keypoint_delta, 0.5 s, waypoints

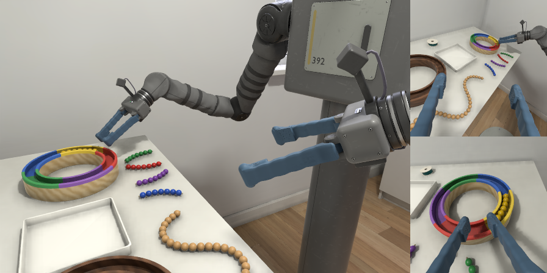R -311 335 844, -61 56 -56, -68 -1 73, 34. L 95 187 409, -75 46 48, 50 -8 86, 124. Camera 1214, 0 36 93, 100 0 0

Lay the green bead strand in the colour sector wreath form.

R547533509525504489516505480 L500500500500500500500500500
